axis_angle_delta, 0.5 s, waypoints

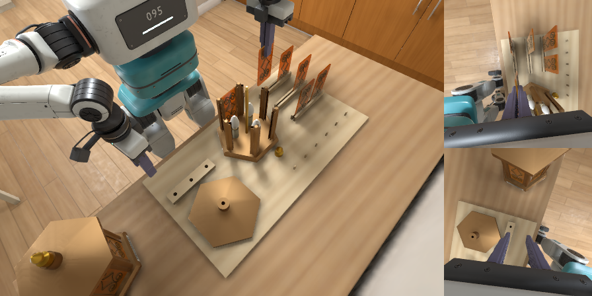R 372 -260 213, 0 0 -100, -98 -18 0, 44. L 319 259 250, 0 0 -100, 100 8 0, 3. Base. Camera 763 -265 781, -43 29 -85, 66 75 -8

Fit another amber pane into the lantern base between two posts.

right position: 0.0 0.0 0.0; rotation: -0.15 -0.99 -0.01 0.1
left position: 4.0 -15.7 9.4; rotation: -0.01 0.00 1.00 31.1; gripper: 0.0
base: 0.0 0.0 0.0
